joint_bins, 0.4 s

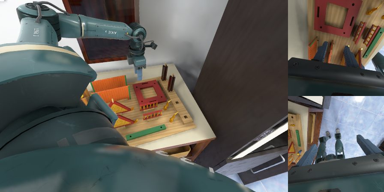R joints 125 44 -98 110 -61 97 -114, 382 -166 455, 0 0 -100, 0 -100 0, 110. L joints 97 79 -113 93 -90 73 -10, 412 480 187, 0 0 -100, -41 -91 0, 46. Torso joints 466. Base. Head 49 49. Camera 81 59 631, 44 50 -75, 75 -66 0

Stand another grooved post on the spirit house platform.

129 128 128 127 129 129 128 255 126 58 123 67 155 124 131 106 126 128 128 128 128 128
